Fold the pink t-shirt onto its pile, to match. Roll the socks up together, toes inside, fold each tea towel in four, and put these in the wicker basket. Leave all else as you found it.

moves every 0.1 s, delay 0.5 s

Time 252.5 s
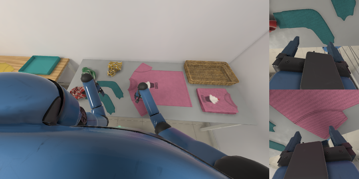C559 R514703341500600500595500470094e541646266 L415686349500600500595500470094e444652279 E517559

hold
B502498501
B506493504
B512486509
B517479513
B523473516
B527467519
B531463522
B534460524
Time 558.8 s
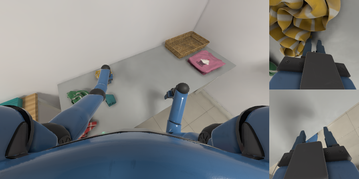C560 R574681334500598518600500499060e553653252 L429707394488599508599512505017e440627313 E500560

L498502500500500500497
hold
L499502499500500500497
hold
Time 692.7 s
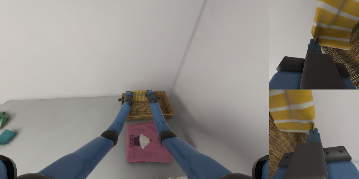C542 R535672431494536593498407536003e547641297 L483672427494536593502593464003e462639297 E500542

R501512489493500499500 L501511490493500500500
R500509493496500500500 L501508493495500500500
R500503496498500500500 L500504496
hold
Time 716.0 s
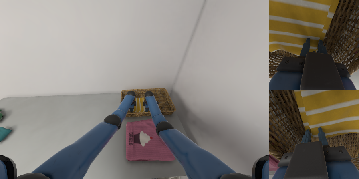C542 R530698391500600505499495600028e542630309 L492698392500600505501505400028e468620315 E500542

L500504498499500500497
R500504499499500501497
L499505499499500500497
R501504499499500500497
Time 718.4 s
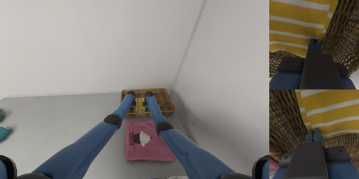C542 R530698391499600506499494600009e542631309 L492698392500600506501506400000e467621315 E500542

R500503500499500500495
R500501500499500500495 L500503499
R500500500 L500501499
R501501500
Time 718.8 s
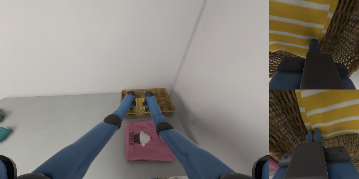C542 R530698391499600506499494600009e542631309 L492698392500600506501506400000e467620315 E500542

hold
R500503499 L499501499
R500503499500500499490
hold
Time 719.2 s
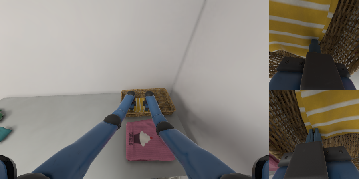C542 R530697391499600506499494600005e542631309 L492698392500600505501505400000e467621315 E500542

L500501500
R500504498499500500500
hold
hold
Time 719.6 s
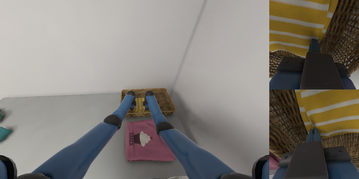C542 R530697391499600506499494600004e542631308 L491698391500600505501505400000e467621314 E500542

hold
hold
R500500500500500500500
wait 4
R500500500500500500500
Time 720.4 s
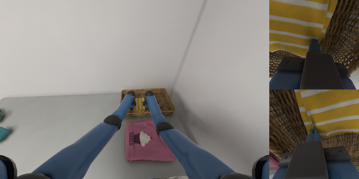C542 R530696391499600507499493600002e542631308 L491698391500600505501505400000e467621314 E500542

hold
hold
hold
hold
R500500500
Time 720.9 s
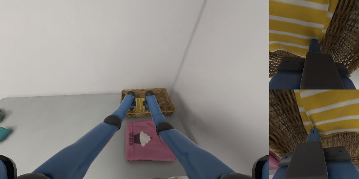C542 R530695391499600507499493600002e543631308 L491698391500600505501505400000e467621314 E500542

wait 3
R500500500500500500510 L500499500
L500498500
R500503499499500500500 L500496500
R500503498 L501494500
R500498498 L500493500
R500495499 L500493500
R500496499
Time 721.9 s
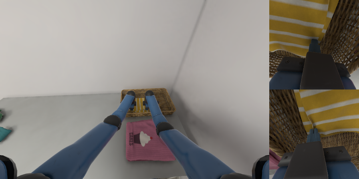C542 R530696390499600506499494600012e543631308 L491697391500600505501505400000e467622314 E500542

hold
hold
R500498500500502500540 L499499500500500500540
R500496500500505500500 L498497500500500500540
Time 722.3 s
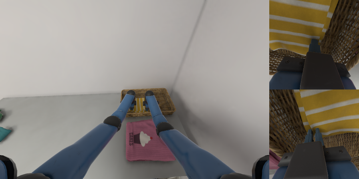C542 R530695390499600506499494600012e543631308 L491694391500600505501505400000e467622313 E500542

R500495500501508501500 L497495501500500499540
R501493501501511501500 L496494501500500499540
R501492501501514501500 L494493501500499499540
R501491501501516501500 L494492502500499499534
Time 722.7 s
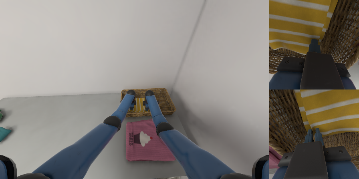C542 R530695390499600506501494600012e543631307 L491694391500600505501505400000e467622313 E500542

R500492501501516501500 L494493502
R500492501501516501500 L494493502500500499500
R500493500501517502500 L495494502500499499500
R500494500501517502500 L495495503501499499500
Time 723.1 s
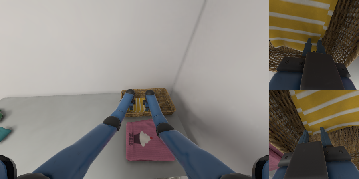C542 R530691390499600508520493598052e543632307 L489691392501600505502505400042e466623313 E500542

R500496501501517501500 L495496503
R500498500501517501500 L495498502500500499500
R500499500501516502500 L496499502499500498500
R500499500501516502500 L496499502
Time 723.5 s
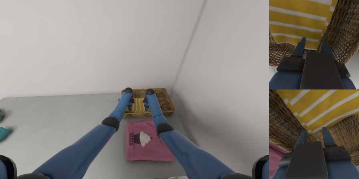C542 R531688391499600509544492589052e543633306 L487689393503600505503505400054e464624313 E500542

R499500500501517502500 L496499502499500499500
R499500499500516502500 L496500501499500499500
R499500498500516502500 L496500501499500499500
R498500499501517502500 L496500502499500499500
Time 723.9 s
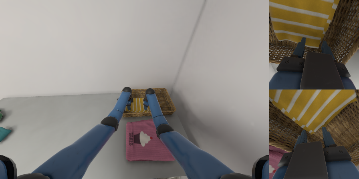C542 R530687391499599511563492577052e543634305 L485688394504600505503505400054e462624313 E500542

R498501499501517502500 L496500502499500499500
R498501498501516502500 L496501502499500498500
R497502498501516502500 L497501502
R497502498501517502500 L497501502499500499500
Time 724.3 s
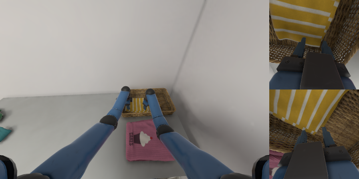C542 R530687391499599512581494559052e543634305 L483688394506600504503503400054e461622315 E500542

R498502497501517502500 L497502501499500499500
R497503497501516502500 L497501502
R497503498501514502500 L498502502500500499500
R498503498500512502500 L498502501499500499500
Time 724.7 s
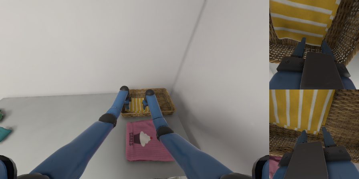C542 R529688390499599514593496536052e542636303 L482688396508600502503502400054e460620317 E500542

R498503498500509502500
R498502499500506501500 L499500501
hold
hold
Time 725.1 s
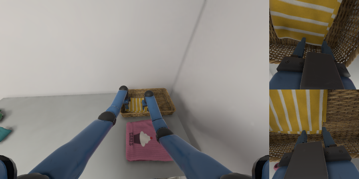C542 R528690389500599515599498512052e542637301 L481689396510600501503501400054e459618318 E500542

hold
R500501499 L501502500
R500503498 L501504500
R499505497501499500500 L500505500500500499500
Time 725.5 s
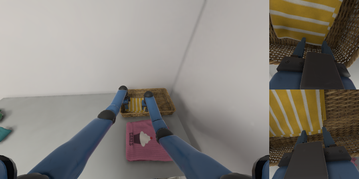C542 R527691389500599515600500503052e542637301 L480690397510600500503500400054e459616319 E500542

R499507497 L500507500
R499507496500499500500 L500507501
R498507497 L500507501
R499506497 L500506501
R500504498 L500504500
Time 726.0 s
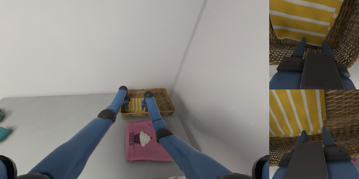C542 R527691388500599515600500503052e542638300 L480691397510599500503500400054e459615320 E500542

R500501499 L500501500
hold
hold
hold
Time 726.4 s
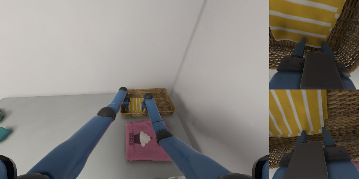C542 R526695387499599516600500504052e542639299 L480695397511599500503500400054e460611323 E500542

R500501500 L500501500
R500502500 L500503500
R500502500 L500503499
R500502500 L500502499
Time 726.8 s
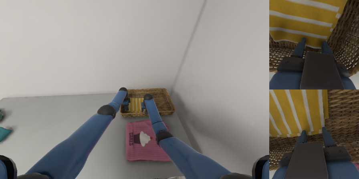C542 R526695386499599516600500504052e542639299 L480695397511599500503500400054e460610323 E500542

hold
R500500500
hold
hold
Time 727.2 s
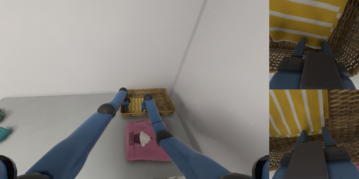C542 R526696386499599516600500504052e542639299 L480696397511599500503500400054e460608324 E500542

R500500500 L501500499
R500502500 L501501499
R500502500 L500502499
hold
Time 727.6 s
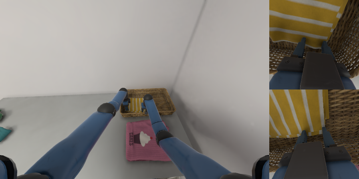C542 R526697387499599516600500504052e542639299 L480697397511599500503500400054e460607324 E500542

hold
L500499500
hold
R500500500 L500500499
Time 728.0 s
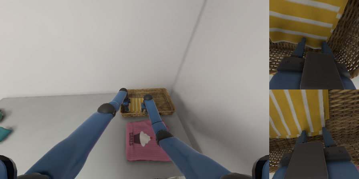C542 R526697387499599516600500504052e542639299 L480697397511599500503500400054e460607324 E500542

R500502500 L500501499
R500502500 L500502499
R500502500
hold
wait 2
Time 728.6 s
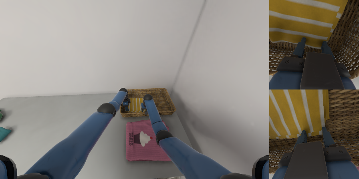C542 R526698387499599516600500504052e542639299 L480697397511599501503500400054e460608324 E500542

L500502499
R500503500
L500502499
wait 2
R499503500500499500497 L500503499500500500497
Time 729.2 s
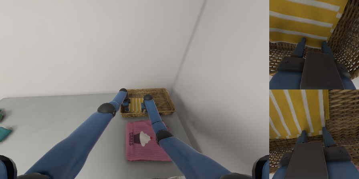C542 R526698387499599516600500504052e542639299 L480698397511599501503500400054e460607324 E500542

R498503500
R497503500 L500504499
R497503500500500500497 L500504499500500500497
R497503500
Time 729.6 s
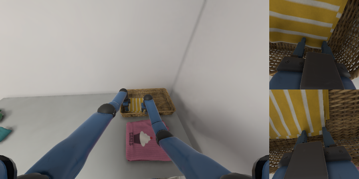C542 R526698387499599516600500504052e542639300 L480697397511599501503500400054e460608324 E500542

R497503500500500500497 L500504499499500500497
R496503500
R496504500500500500497 L500504500500500499497
R496504500
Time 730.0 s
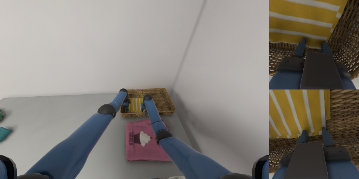C542 R525698387499599516600500505046e541639300 L480698397511599501503500400049e460609324 E500542

R497503500500500500497 L500504499500500500497
R497504500
R496504500500500500497 L500504500500500500497
R496504500
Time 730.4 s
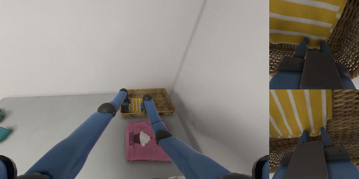C542 R524698387499599516600500505040e541639300 L480698397511599500503500400044e460607325 E500542

R496504500499500500497 L499504499500500500497
R496504500
R496503500500500500497 L500505499500500500497
hold
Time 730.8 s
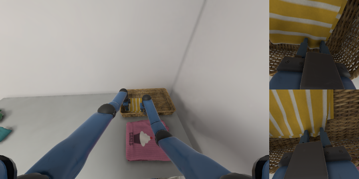C542 R523698387499599517600500505034e540639300 L480698397511599501503500400039e460608324 E500542

R498504500500500500497 L500505499500500500497
hold
R500504500500500500497 L499505500499501499497
hold
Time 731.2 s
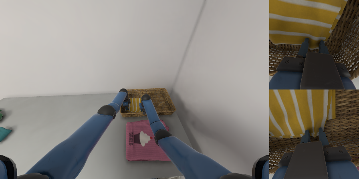C542 R521698387499599516600500505028e540638300 L480698397510599501503500400034e460610323 E500542

R500504500499500500497 L499505499500500500497
L500505499
R500504500500500500497 L500505499500500500497
hold
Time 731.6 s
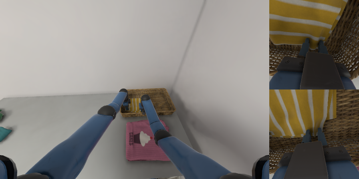C542 R521698387499599517600500505022e539638300 L480698397511599501503500400030e460608325 E500542

R500504500499500500497 L500505499500500500497
hold
R501504501500500500497 L500505499500500500497
hold
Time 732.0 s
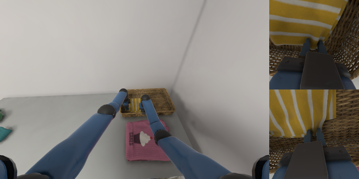C542 R521698387499599517600500505017e539638300 L480698397511599501503500400026e460610324 E500542

R501503500500500500497 L500505499499500500497
hold
R500504501499500500497 L499505500500500500497
hold
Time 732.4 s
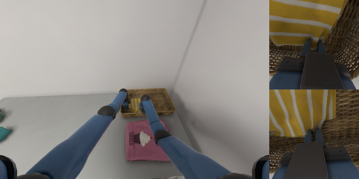C542 R521698387499599517600500505012e539638300 L480697397511599501503501400022e460611323 E500542

L499505499500500500497
hold
L500505499499500500497
hold
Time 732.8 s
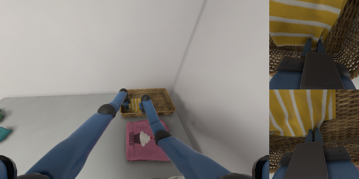C542 R521698387499599516600500505007e539638300 L480698397511599501503501400019e460609324 E500542

L500505499500500500497
hold
L499505499500500500497
hold
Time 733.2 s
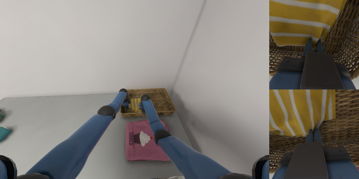C542 R521698387499599516600500505007e539638300 L480698397511599500503500400015e460609324 E500542

Le503475512
Le503470515
Le501487507
L500504499499500500497e501500501
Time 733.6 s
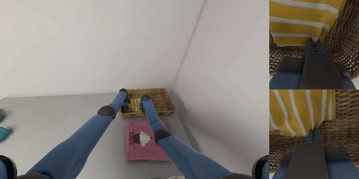C542 R521698387499599516600500505007e539638300 L480698397511599501503501400015e460611323 E500542

L500505499
hold
hold
L500505499500500500493
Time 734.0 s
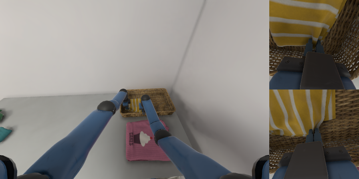C542 R521698387499599516600500505007e539638300 L480698397511599501503501400015e460603327 E500542

R501503500 L500505499500500500493
R501501500 L500503500500500500493e499522492
R500499500 L500500500500500500493e497538483
L499500498500500500493e498527488
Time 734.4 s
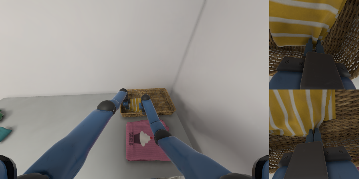C542 R521698387499599516600500505007e539638300 L480697397511599500503500400015e460604327 E500542

Le499509496
R500499500
hold
hold
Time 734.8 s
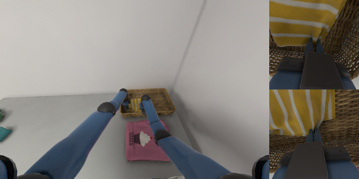C542 R521697387499599516600500505007e540638299 L480697396511599500503500400013e460610323 E500542

hold
hold
hold
R500498501 L500499500
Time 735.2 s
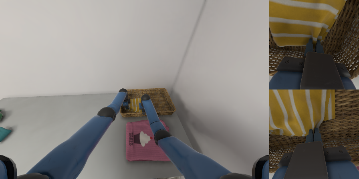C542 R521697387499599516600500505007e539638299 L480697396511599501503500400013e459613321 E500542

R500496503501500500500 L500497501501500500500
R500494504 L500495503503500500500
R500492505502500500500 L500493503504500500500
R499490508503500500500 L500490504504500500500
R499489509 L500489505505500500500
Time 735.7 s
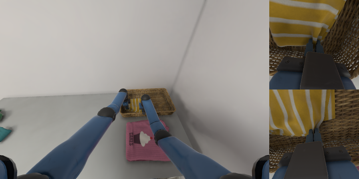C542 R521697387499599516600500505007e539638300 L480697396511599500503500400013e459613321 E500542

R499488509502500500500 L500489505505500501500
R500488509503500500500 L499491505505499501500
R500488510503500500500 L499490506505499500500
R500488510503500500500 L499490505505500501500
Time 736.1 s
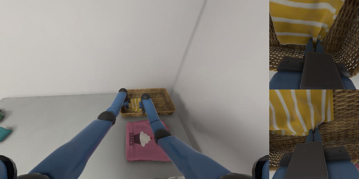C542 R521694389499598519600500505007e539637300 L480694397511599505503505400013e459619317 E500542

R499488510503500500500 L500490505505500501500
R499488510504500500500 L501491505504500501500
R500488510504500500500 L500491506504500501500
R500489510503500500500 L500490507505499501500
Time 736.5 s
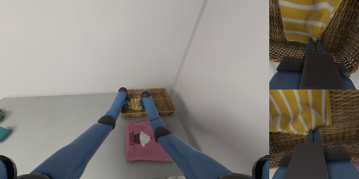C542 R521689394499597522600500505007e539635303 L480690400510599513504513401013e458624314 E500542

R500490509503500500500 L500492505505499501500
R500492507 L501494504504500501500
R500493506502500500500 L501496503
R500495504 L500497502501500500500
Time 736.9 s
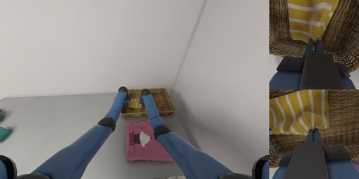C542 R521683399499596528600500505007e539634304 L480685403509597521503520402013e459626312 E500542

L500498501501500500500
hold
hold
hold
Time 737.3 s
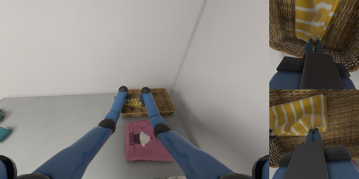C542 R521680402499595531600500505007e538632306 L480683404507596525504525403013e459627311 E500542

R500500500 L500501498
R500500500499500500500 L500503497499500500500
R500501500 L500506496497500499500
R500502500498500500500 L500508494497500499500
R500504500497501500500 L499510492496500499500
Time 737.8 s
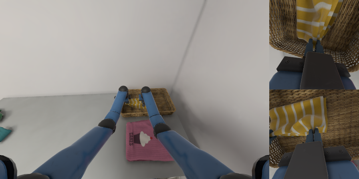C542 R521679402499595531600500505007e538632306 L480683405507596526504526403013e459627311 E500542

R500504501497501500500 L500511491495500498500
R500505501497500500500 L500511491495500498500
R500506501497500500500 L499512491495501498500
R500508501497500500500 L499512491496501499500
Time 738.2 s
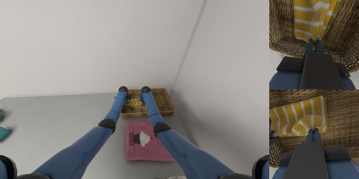C542 R521680402499596529600500505007e538631307 L480685403508597523504523403013e459627311 E500542

R500509501496500500500 L499511491496500500500
R500510500496500500500 L500510491496500501500
R500508501497500500500 L500508493497500500500
R500507500498500500500 L500506495498500500500
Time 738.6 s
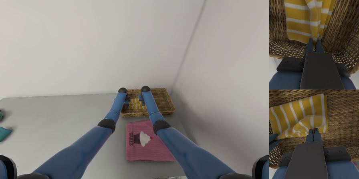C542 R521683403499597524600500504007e538628310 L480691399511598515504515401013e458627312 E500542

R500504500499500500500 L499504497498500500500
R500502499499500500500
L500500499
hold
